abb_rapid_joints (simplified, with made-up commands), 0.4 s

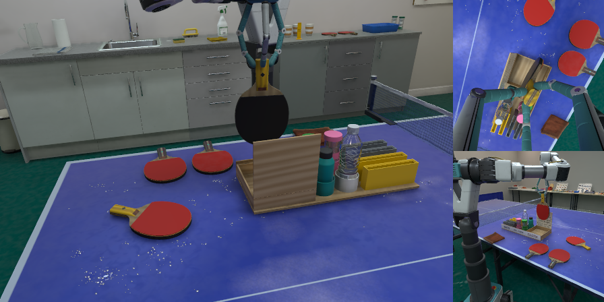R joints 85 65 -67 87 -94 109 49, 518 -396 397, 0 0 -100, -88 48 0, 21, tips 0 -9 195, 20 6 198, -20 7 198. Torso joints 454. Base. Camera 1212 -918 576, -78 45 -44, 52 85 -4
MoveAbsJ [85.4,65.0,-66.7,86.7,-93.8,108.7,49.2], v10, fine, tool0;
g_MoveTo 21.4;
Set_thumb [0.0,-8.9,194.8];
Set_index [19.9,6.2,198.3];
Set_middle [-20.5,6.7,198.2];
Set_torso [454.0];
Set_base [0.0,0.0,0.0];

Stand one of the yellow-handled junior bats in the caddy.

MoveAbsJ [90.6,47.8,-67.5,72.6,-97.3,111.6,50.3], v300, fine, tool0;
g_MoveTo 6.4;
Set_thumb [0.0,-3.4,192.8];
Set_index [-14.0,-1.0,185.2];
Set_middle [13.5,-1.4,185.2];
